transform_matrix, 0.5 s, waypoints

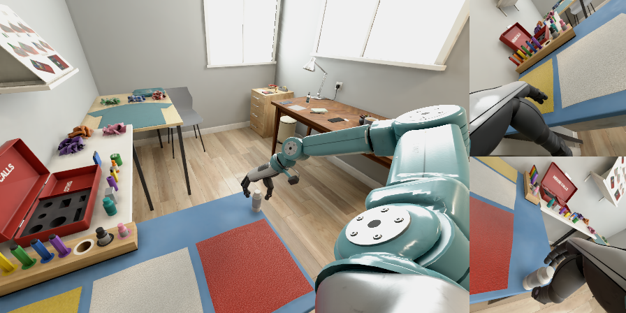R 388 -514 925, 0 -1 -100, 91 41 -1, 52, tips 15 13 124, 21 80 125, 4 80 126. L 332 106 886, -3 0 -100, -100 0 3, 96, tips 15 12 123, 21 -106 124, 4 -106 125. Base. Head -50 32. Camera 118 -69 1408, 55 -65 -53, -77 -64 0
right matrix: -0.411 0.912 -0.002 0.388 0.912 0.411 -0.008 -0.514 -0.006 -0.005 -1.000 0.925; gripper: 0.052; thumb: 0.015 0.013 0.124; index: 0.021 0.080 0.125; middle: 0.004 0.080 0.126
left matrix: 0.000 -1.000 -0.026 0.332 -1.000 0.000 0.002 0.106 -0.002 0.026 -1.000 0.886; gripper: 0.096; thumb: 0.015 0.012 0.123; index: 0.021 -0.106 0.124; middle: 0.004 -0.106 0.125
base: 0.000 0.000 0.000
head: -0.872 0.558

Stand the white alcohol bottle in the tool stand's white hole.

right matrix: -0.411 0.912 -0.002 0.388 0.912 0.411 -0.008 -0.514 -0.007 -0.005 -1.000 0.911; gripper: 0.048; thumb: 0.016 0.016 0.124; index: 0.021 0.077 0.125; middle: 0.004 0.077 0.126
left matrix: 0.000 -1.000 -0.028 0.332 -1.000 -0.001 0.002 0.106 -0.002 0.028 -1.000 0.886
head: -0.869 0.560
